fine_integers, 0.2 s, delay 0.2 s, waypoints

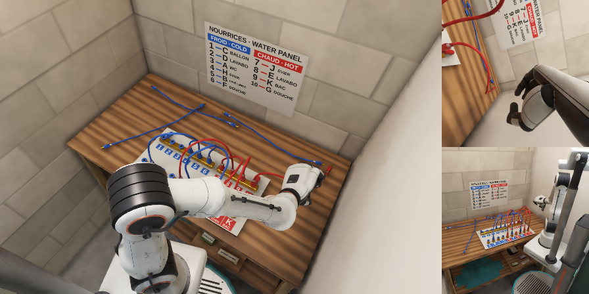R 451 -414 228, 27 -58 -77, 96 9 27, 9, tips 24 44 155, 25 89 157, 9 61 105, -14 57 94, -30 55 85. Base. Camera -89 -226 1124, 58 14 -80, 24 -97 0
45070,-41351,22761,17433,17489,-3114,928,2385,4440,15478,2493,8864,15680,913,6131,10494,-1425,5704,9366,-3046,5521,8474,0,0,0

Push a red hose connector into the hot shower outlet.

49596,-45286,26084,21058,13193,-1182,1027,2391,4474,15510,2489,8909,15661,908,6147,10522,-1436,5685,9284,-2958,5551,8411,-19,-81,0
